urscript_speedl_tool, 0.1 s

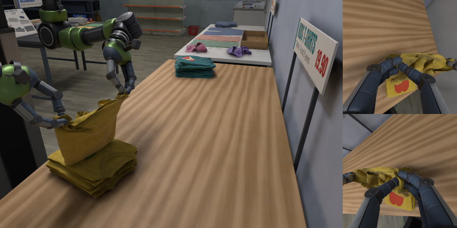R -248 269 505, 63 77 10, -38 42 -82, 0, tips 0 -4 145, 12 4 146, -12 6 148. L -136 268 682, 20 78 -59, -58 -39 -71, 0, tips 0 3 144, 12 -4 147, -12 -8 143. Base. Camera 504, 0 45 89, 100 0 0

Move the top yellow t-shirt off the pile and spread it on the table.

speedl(in_tool([-0.085, 0.000, -0.048, 0.00, 0.00, 0.00]), a=5) # right
rq_move(255) # right
set_thumb([0.000, 0.000, 0.000]) # right
set_index([0.000, 0.000, 0.000]) # right
set_middle([0.000, 0.000, 0.000]) # right
speedl(in_tool([-0.089, -0.003, -0.044, -0.08, -0.02, -0.06]), a=5) # left
rq_move(255) # left
set_thumb([0.000, 0.000, 0.000]) # left
set_index([0.000, 0.000, 0.000]) # left
set_middle([0.000, 0.000, 0.000]) # left
set_base([0.000, 0.000, 0.00])
